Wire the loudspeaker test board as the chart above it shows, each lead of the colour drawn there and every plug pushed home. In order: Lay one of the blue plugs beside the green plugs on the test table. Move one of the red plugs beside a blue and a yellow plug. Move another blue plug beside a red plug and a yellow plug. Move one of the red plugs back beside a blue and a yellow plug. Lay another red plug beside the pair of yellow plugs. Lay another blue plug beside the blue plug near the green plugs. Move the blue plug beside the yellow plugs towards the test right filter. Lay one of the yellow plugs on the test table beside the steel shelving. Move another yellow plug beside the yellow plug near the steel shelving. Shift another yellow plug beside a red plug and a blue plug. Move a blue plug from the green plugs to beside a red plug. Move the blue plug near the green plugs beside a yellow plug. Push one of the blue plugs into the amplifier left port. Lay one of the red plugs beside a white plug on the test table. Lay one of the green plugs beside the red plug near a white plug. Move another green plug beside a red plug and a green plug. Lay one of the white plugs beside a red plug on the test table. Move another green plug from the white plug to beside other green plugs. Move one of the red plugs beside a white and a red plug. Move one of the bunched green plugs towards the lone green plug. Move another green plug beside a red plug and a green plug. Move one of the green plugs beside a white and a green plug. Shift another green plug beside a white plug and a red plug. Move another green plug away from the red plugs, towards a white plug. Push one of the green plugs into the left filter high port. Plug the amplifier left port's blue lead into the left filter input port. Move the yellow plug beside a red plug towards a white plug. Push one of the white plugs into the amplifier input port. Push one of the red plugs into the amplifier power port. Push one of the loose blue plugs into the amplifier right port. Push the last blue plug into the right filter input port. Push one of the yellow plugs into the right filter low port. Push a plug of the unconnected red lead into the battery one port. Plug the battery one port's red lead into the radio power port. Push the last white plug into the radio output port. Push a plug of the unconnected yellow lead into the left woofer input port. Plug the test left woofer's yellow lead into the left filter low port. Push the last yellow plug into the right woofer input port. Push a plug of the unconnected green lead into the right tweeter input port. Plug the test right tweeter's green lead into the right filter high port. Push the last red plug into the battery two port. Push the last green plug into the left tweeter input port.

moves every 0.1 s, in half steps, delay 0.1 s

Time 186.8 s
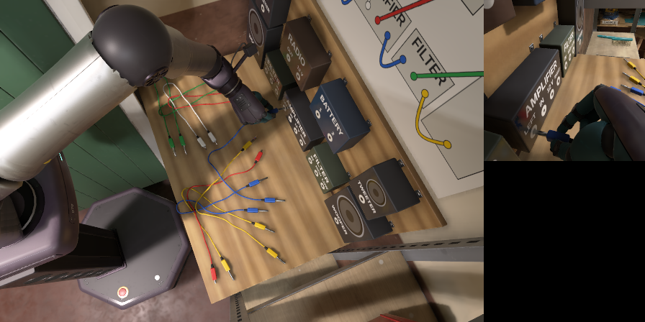C572 R532697348560577523536500407001t517535624i516558626m507545563r490543556l478542551e472587314

R510498500500482500500t501518494i503481493
R514498503502480500500
R516498510502484500500t502519493i504479492
R520498514t502523491i505475489
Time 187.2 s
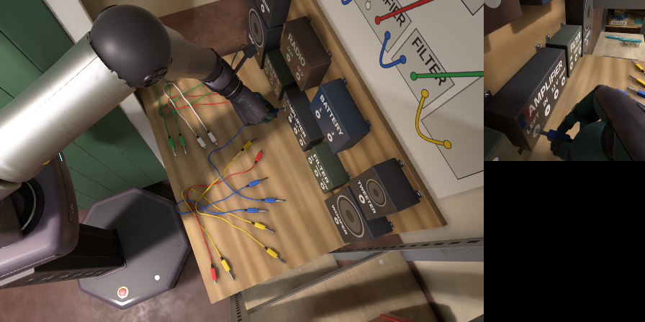C572 R533697349558577527542500409001t517536624i516558626m507545563r490543556l478542551e472586313

R521496519t502526489i505472487
R520496521500496498500t502530486i504469483
R522496521t504532484i507466481
R526496522t505535482i508462478
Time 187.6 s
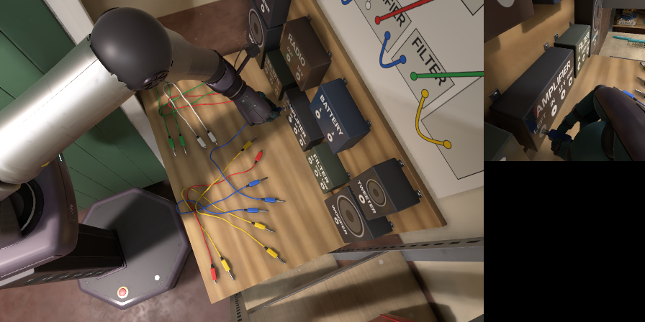C572 R535697350556577529546500411000t516536624i516558626m507545563r490543556l478542551e472587313

R527496520t505534482i508462478
R525498519
hold
hold
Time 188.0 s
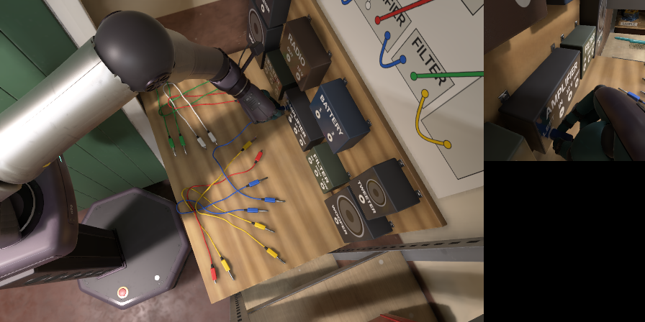C572 R538697351556577529546500411000t514538623i515560626m507545563r490543556l478542551e473588313

hold
hold
R505498505
R500498498t504525488i506469485
R499498496t502509497i502489497
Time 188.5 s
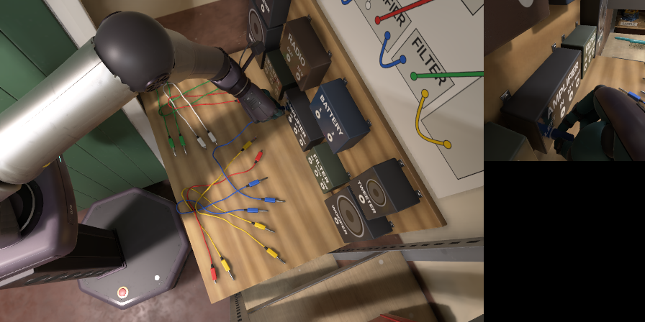C572 R538697352556577529546500411000t513539623i515560626m507545563r490543556l478542551e473588313

Rt500499500i500501500
Rt500497500i500503500
Rt500496500i500505500
Rt501492500i500505499m500499505r500498504l501498503
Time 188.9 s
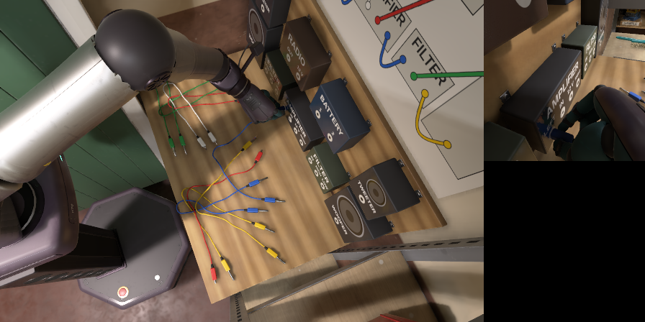C572 R538697351556577530547500412002t513536623i515563627m507545563r490543556l478542551e473588313

R498498498t501493501i499503499m500499504r500499504l500499503
Rt501496501i500500499m500499508r500498507l500499504
Rl500499502
R495494495i500498500m500501504r500500504l501498504
